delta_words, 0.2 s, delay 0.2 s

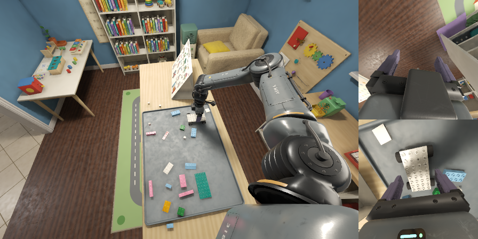R 122 765 521, 0 100 0, 13 0 -99, 83. L -389 734 -542, 0 100 0, 58 0 82, 94. Base. Head -55 58. Camera 832, 0 85 53, 100 0 0

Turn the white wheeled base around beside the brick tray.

R right 1 down 6 close 3 L right 0 B500500500
